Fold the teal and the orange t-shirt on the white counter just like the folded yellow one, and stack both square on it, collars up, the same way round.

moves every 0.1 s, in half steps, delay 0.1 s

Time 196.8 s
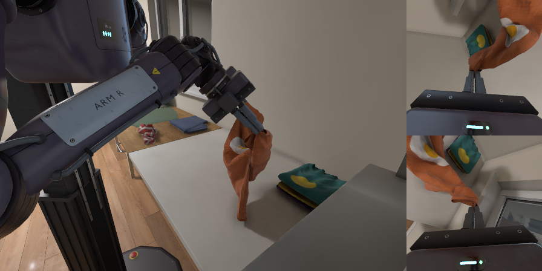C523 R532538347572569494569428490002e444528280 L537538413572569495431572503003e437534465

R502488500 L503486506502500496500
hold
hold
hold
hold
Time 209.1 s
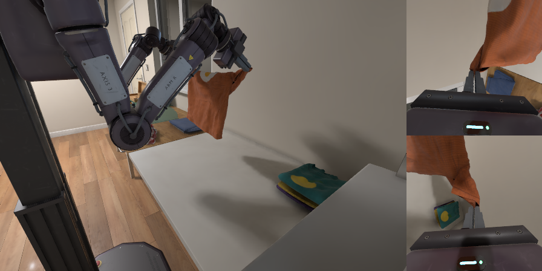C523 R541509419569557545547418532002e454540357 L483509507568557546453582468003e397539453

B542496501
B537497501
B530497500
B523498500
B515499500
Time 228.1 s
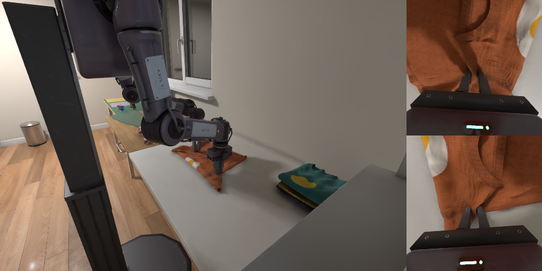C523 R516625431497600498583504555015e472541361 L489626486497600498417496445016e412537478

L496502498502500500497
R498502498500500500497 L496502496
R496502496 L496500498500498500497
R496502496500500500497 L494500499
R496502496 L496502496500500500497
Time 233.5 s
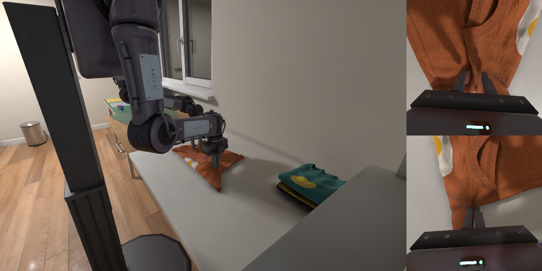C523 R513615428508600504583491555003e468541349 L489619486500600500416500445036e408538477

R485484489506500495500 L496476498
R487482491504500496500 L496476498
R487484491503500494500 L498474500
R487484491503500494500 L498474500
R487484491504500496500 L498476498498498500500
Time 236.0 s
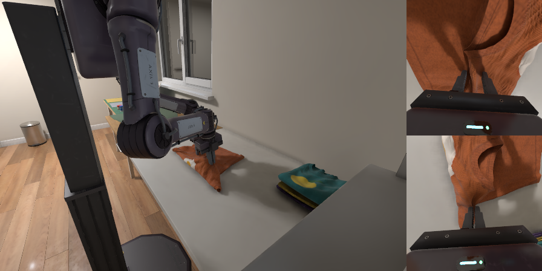C523 R508609425514599510582483554003e468538338 L495623475500600500416500445036e414538475

hold
hold
L498498500500500500495
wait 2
L498500498500500500495
L498500498500500500495
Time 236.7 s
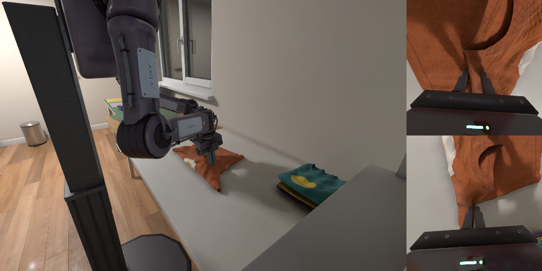C523 R508609425514599510582483554003e468538338 L495623475500600500417500445031e414538475

L500498498500500500495
L500498498500500500495
L498498500500500500495
L498498500500500500495
L498498500500500500495
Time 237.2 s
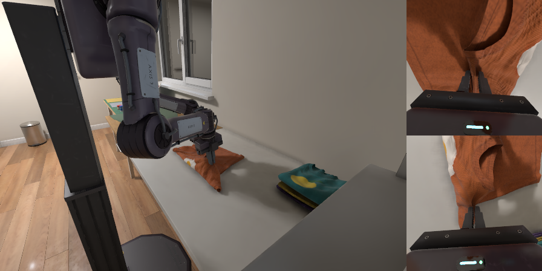C523 R508609425514599510582483554003e468538338 L495623475500600500416500445019e414538475

L498500498500500500495
L498500498500500500496
L498498498500500500497
hold
L498500500500500500497
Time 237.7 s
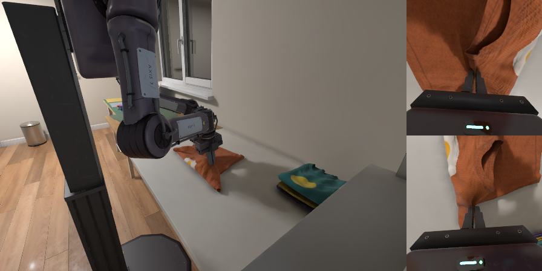C523 R508609425514599510582483554003e468538338 L495623475500600500417500445006e415538475

hold
hold
hold
hold
L498498498500500500505
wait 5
L494484497504500496500
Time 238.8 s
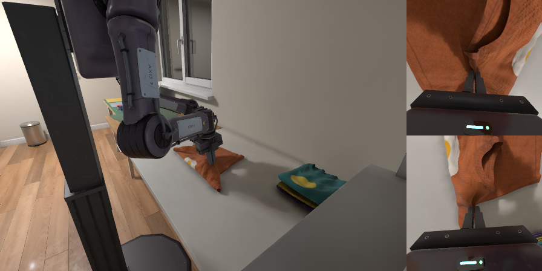C523 R508609425514599510582483554003e468538338 L495623475499600500417500445004e415538475

L489470493505500493500
R498498498500500498500 L485466491505500491500
L487466491505500491500
L487466493505500491500
L489466493503500494500
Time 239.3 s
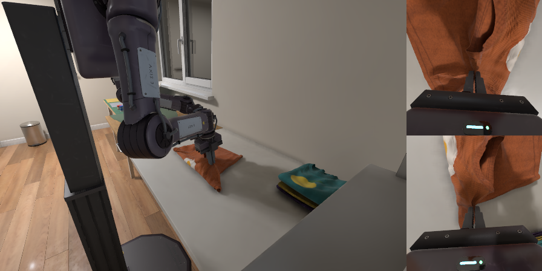C523 R508609425515598510582482555003e468538338 L492616473506600505417508445004e407539476

L487466491503500494500
L489468491505500491500
L491480495
hold
hold
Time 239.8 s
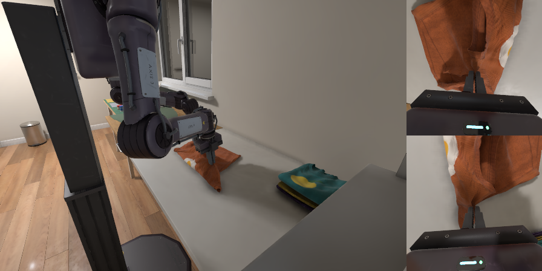C523 R508609425515598510582482554003e468538338 L490608472512599508417514446004e399539476

hold
L498498498
hold
hold
hold
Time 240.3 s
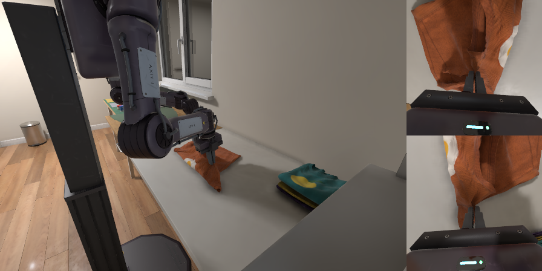C523 R508609425515598510582482554003e468538338 L490608472512599508417514446004e399539476

hold
L500500500500500500536
hold
hold
hold
hold
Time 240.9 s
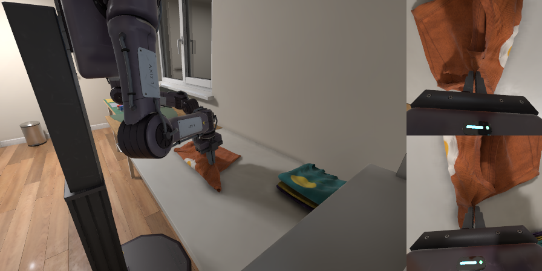C523 R508609425515598510582482554003e468538338 L490609472512599508417514446011e399539476

hold
hold
hold
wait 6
R489486491504500496500 L496492500
R480474482507500491500 L492486501502498498500
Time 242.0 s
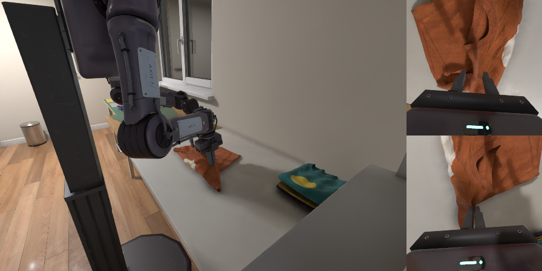C523 R508608425515598510582482554003e468538338 L490608472512599508417514446040e399539476

R476472478507500489500 L492482499
R476474478507500489500 L492484501502500498500
R478478480507500491500 L492484503
R478482482507500491500 L492486505502500498500
R474488482507500489500 L494484503
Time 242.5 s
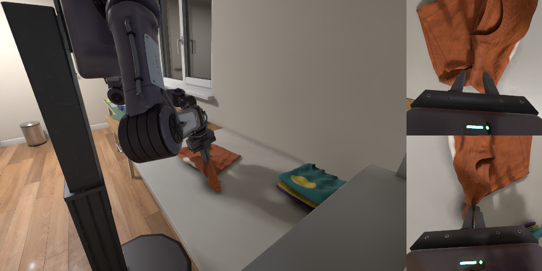C523 R502602420524596516580471553003e476531324 L488604472513599509418516445040e397539475

R474494478505500490500 L492484503502500498500
R474496476505500491500 L492484501
R472498478505500493500 L490484503502500498500
R470500479505500493500 L492484503
R470502477505500493500 L490486503
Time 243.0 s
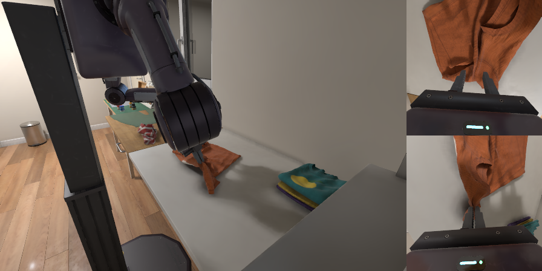C523 R495600414532592521577462551003e492522319 L486600473516598511418519446040e394539474

R472504476503500492500 L492484501502500498500
R470506477503500492500 L492484501
R468510477505500491500 L492484503502500498500
R472512476505500493500e491512509 L492486503
R482506483502500496500e490508503 L494490503
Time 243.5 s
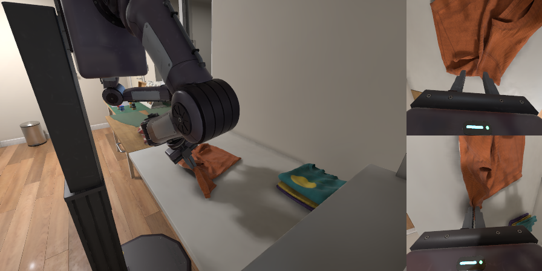C523 R488602408538589526574454549003e499520322 L485596474517598512419521446040e391539472

hold
R498500500
hold
hold
hold
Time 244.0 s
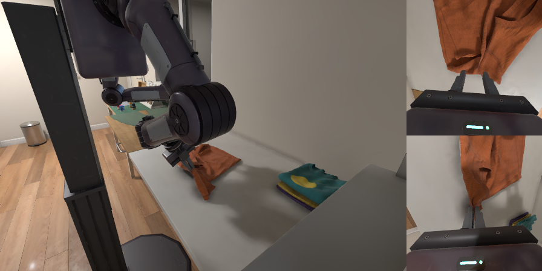C523 R487603406539588526574453549003e498521323 L484595474517598512419521446040e391539471

hold
R496498500
R496498500
hold
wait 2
L502506480498500502486
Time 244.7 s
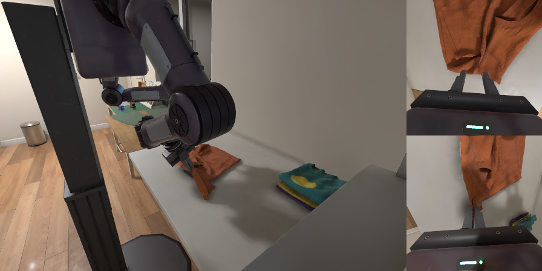C523 R486603406539588526574453549003e498522323 L484595474517598512419521446040e391539471

L508514459496500504500
L510518453495500507500
L508520455495500507500
L508522457495500507500
L509524461495500507500
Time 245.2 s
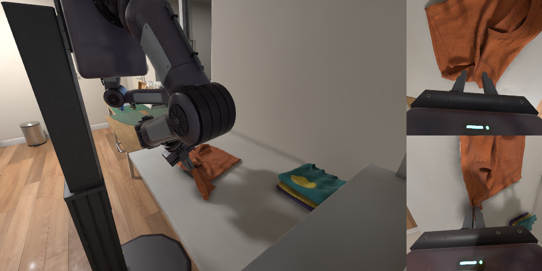C523 R486603406539588526574453549003e498522323 L486599465512599508418515445029e395541468

L507524463495500507500
L507526463497500506500
L507528465496500504500
L507530465495500507500
L507532467495500507500
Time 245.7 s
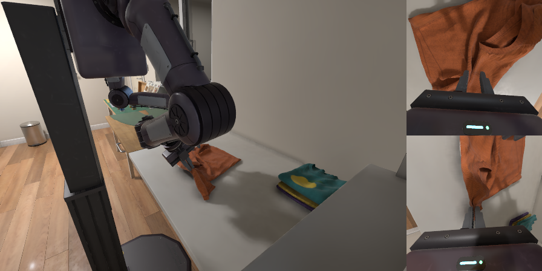C523 R486603406539588526574453549003e498522323 L489607455506600504417508445026e402541467

L507534469495500507500
L504538480496500504500
L501540490496500502500
L498544498
L496542498
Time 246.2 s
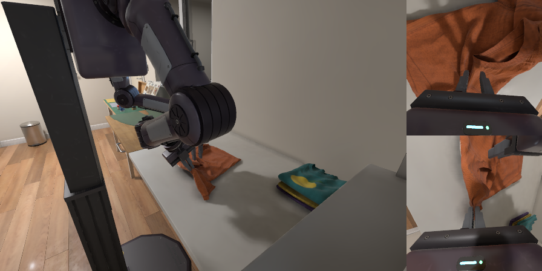C523 R486603406539588526574453549003e498522323 L491617448500600500417501444026e409541466

L496526500
hold
hold
L498498500
hold
hold
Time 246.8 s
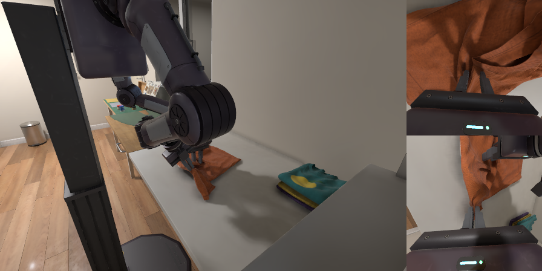C523 R486603406539588526574453549003e498522323 L491623448501600500417500444026e411540468

hold
L498498502
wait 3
L498500500500500500497
L500500502
L502498502
L502498504
hold
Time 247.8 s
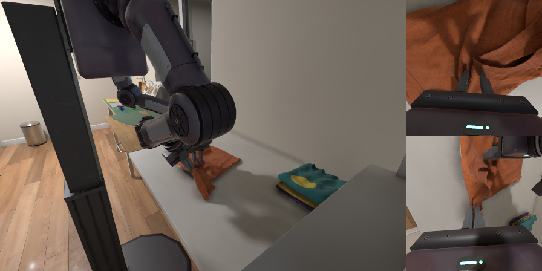C523 R486603406539588526574453549003e498522323 L491623448500600500417500444026e411540468

L500498502500500500497
L502498502
L502500502500500500497
L500500502
L500498502500500500497
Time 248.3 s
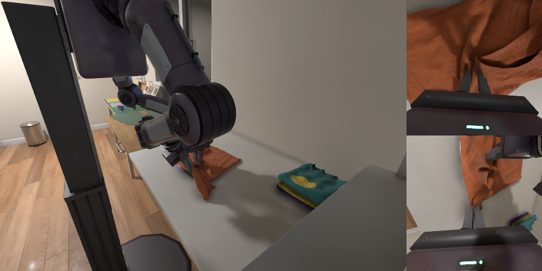C523 R486603406539588526574453549003e498522323 L492623449500600500417500444017e412540468

L500498504
L500500502500500500497
hold
L498498500500500500497
hold
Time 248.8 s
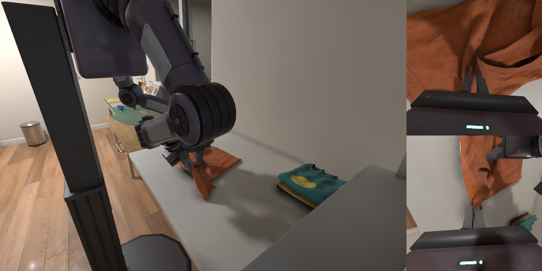C523 R486603406539588526574453549003e498522323 L493623449500600500417500444011e413540468

L498498500500500498497
hold
hold
hold
L496498500
L492486497504500498500
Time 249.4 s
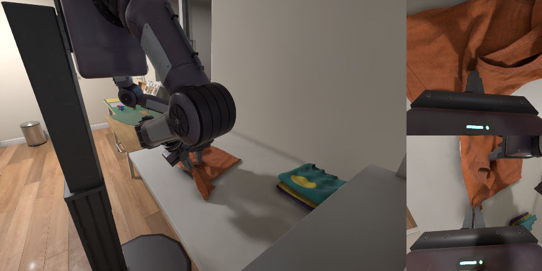C523 R486603406539588526574453549003e498522323 L493623449501600500417500444000e413540468

L486472495505500493500
L483464493507500489500
L483464493507502489500
L483464493505500491500
L485466493505500491500
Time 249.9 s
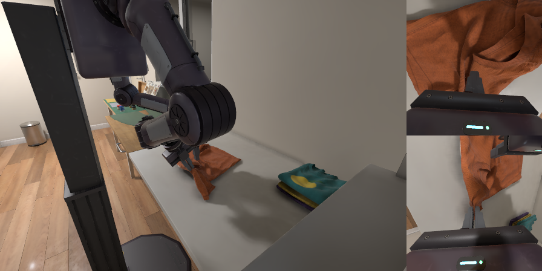C523 R486603406539588526574453549003e498522323 L490616448507600505417509445000e405540471

L485466493507500491500
L485468493507500491500
L490480495
hold
hold
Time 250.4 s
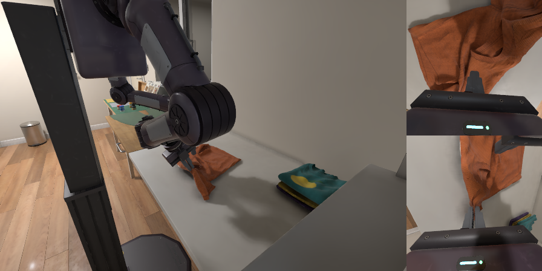C523 R486603406539588526574453549003e498522323 L487608446514598510418517446000e400539476

hold
hold
L486498521498500502540
L474498543498500504540
L468500551496500504540
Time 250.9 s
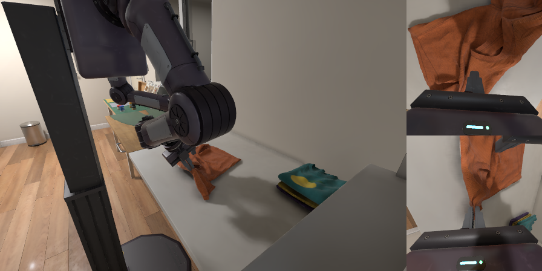C523 R486603406539588526574453549003e498522323 L486608448513599509418516446000e398539475

L470500549496500504540
L470500549496500504532
L472500549498500504500
L474500546498500504500
L474502546496500504500
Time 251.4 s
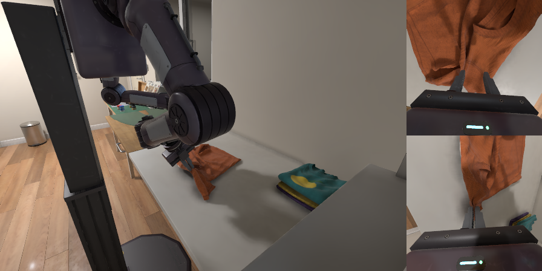C523 R486603406539588526574453549003e498522323 L478608462509599506417511445042e390539473

L474502546496500504500
L472502549497500506500
L471506553497500506500
L471514553497500506500
L474518548496500504500
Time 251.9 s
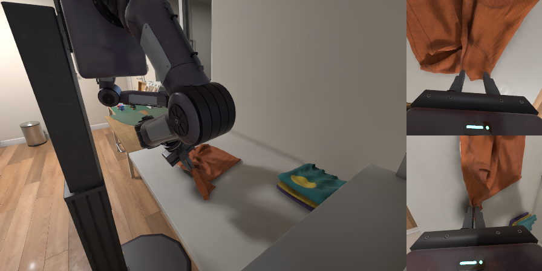C523 R486603406539588526574453549003e498522323 L471609476504600503417505445042e388539469

L478522542496500504500
L485532529498500504500
L489542515
L495548507
L496548502
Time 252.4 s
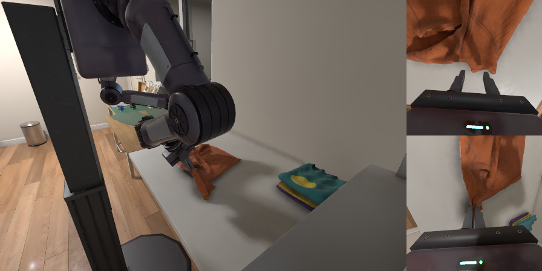C523 R486603407539588526574453549003e498522323 L467617485500600500416500445042e388538474

L496532500
hold
hold
hold
hold
hold
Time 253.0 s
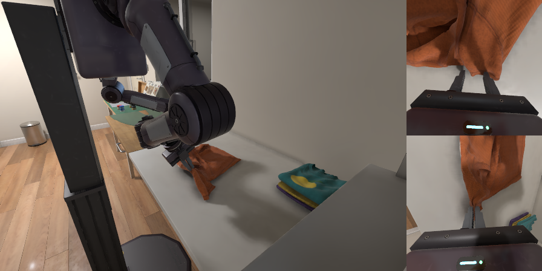C523 R486603407539588526574453549003e498522323 L466625486500600500416501445042e388537478

hold
L500500498
hold
L500498498
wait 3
L498502498
L498504498
L498504500
L500504500
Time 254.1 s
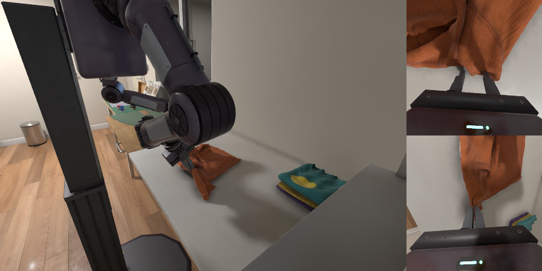C523 R486603407539588526574453549003e498522323 L466625486500600500416501445042e388537478

L500506498
L498506498
hold
hold
hold
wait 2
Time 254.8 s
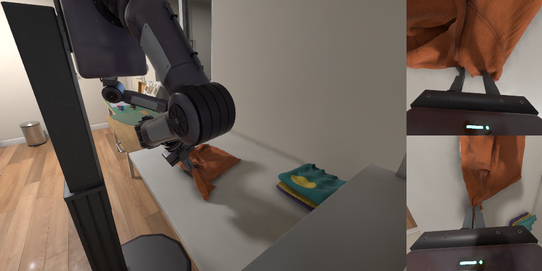C523 R486603406539588526574453549003e498522323 L466626486500600500416500445042e388537478

L498504498
hold
hold
L498504500500500500497
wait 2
L498502498
L498502498502498500497
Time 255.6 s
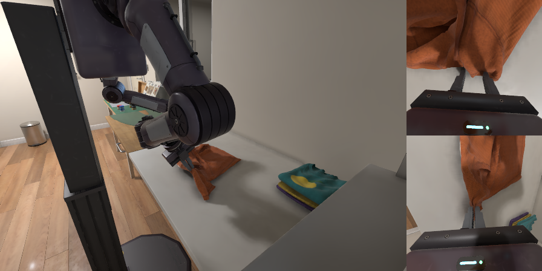C523 R486603406539588526574453549003e498522323 L466626486500600500416500445040e389537478

hold
L498502500500500498497
hold
L498502500502500500497
L498502498502500500500
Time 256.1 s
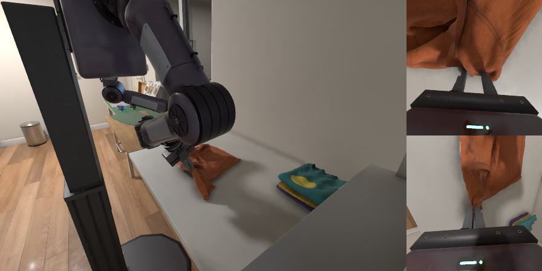C523 R486603406539588526574453549003e498522323 L466626486500600500417500445032e389537478

L498502498500500500497
hold
L498502500500500498497
L498504500
L498504500502500500497
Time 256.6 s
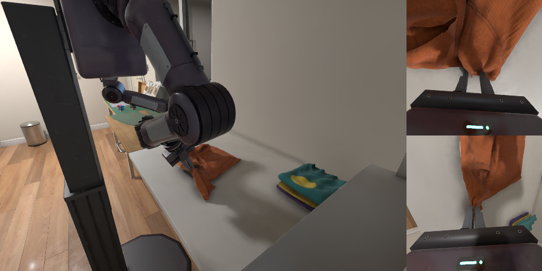C523 R486603406539588526574453549003e498522323 L466626486500600499417500445026e389537478

hold
L498504500500500500497
hold
L500504500502500498497
hold
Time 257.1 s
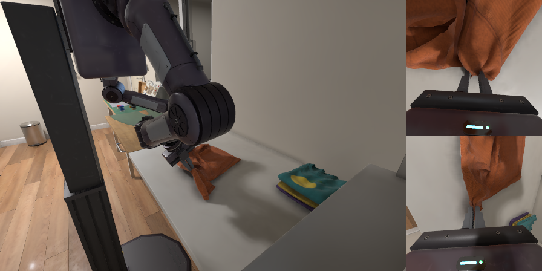C523 R486603406539588526574453549003e498522323 L466626486500600500416500445018e389537478

L498506498500500500497
hold
L498504500502498500497
hold
L498504500500500500497
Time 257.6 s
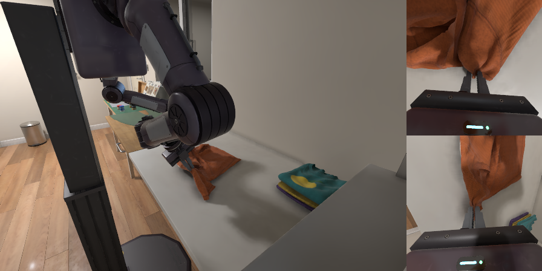C523 R486603406539588526574453549003e498522323 L466626486500600500417500445013e389537478

hold
L498502500502500498497
hold
L498504500500500500497
hold
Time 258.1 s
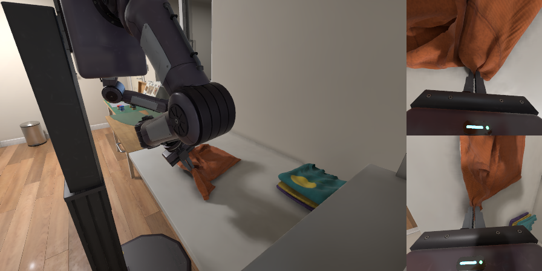C523 R486603407539588526574453549003e498522323 L466626486500600500416500445003e388537478

hold
L498504498502500500508
hold
hold
hold
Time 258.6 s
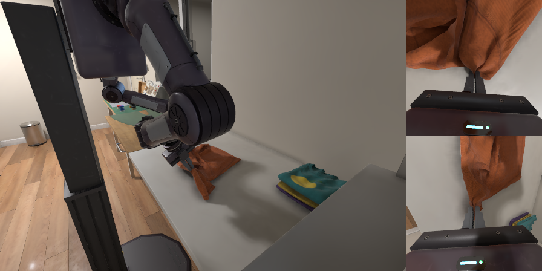C523 R486603407539588526574453549003e498522323 L467626486500600500416500445003e389537478

hold
L498506500
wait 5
L494482499500498500505
L490462497
L490454497500500498500
L490452495502500496500
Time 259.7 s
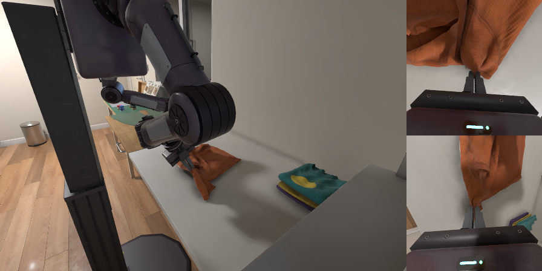C523 R486603407539588526574453549003e498522323 L466622486500600500417500445003e387537477

L487452491
L487454491504500498500
L485454491504500496500
L485456489503500494500
L483458487505500493500
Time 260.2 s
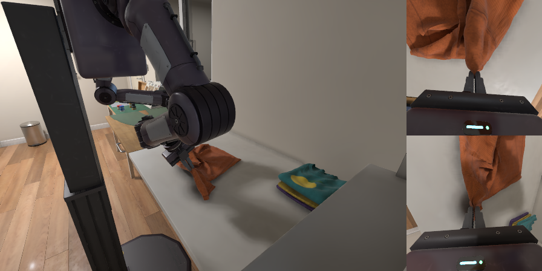C523 R486603406539588526574453549003e498522323 L463609484504600502417505445003e381538471

L481458486505500493500
L478460482505500491500
L480464482505500491500
L487478487
hold
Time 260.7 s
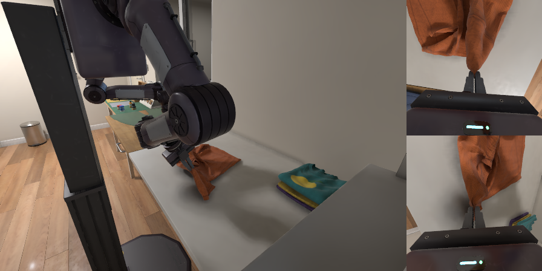C523 R486603406539588526574453549003e498522323 L458598480511599507418513445003e371535468

hold
hold
hold
hold
hold
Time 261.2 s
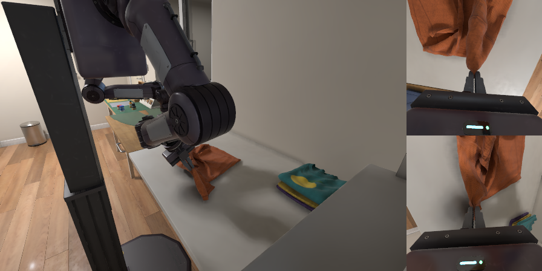C523 R486603407539588526574453549003e498522323 L457597479511599507418514445003e371535467

hold
hold
hold
R499500490502500498500 L482500506504500496500
R500500480 L467500511507500489500
R498498478502500498500 L459500512507500487500
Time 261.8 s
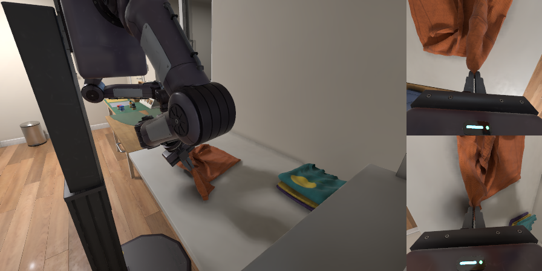C523 R486603406539588526573453549003e498521323 L456597480512599509418515445003e368533470

R496498480 L459500512507500487500
R496500480502500498500 L463502509507500489500
R496504482 L466502507507500489500
R494508482 L466504505507500489500
R492512483500500498500 L464508505507500489500
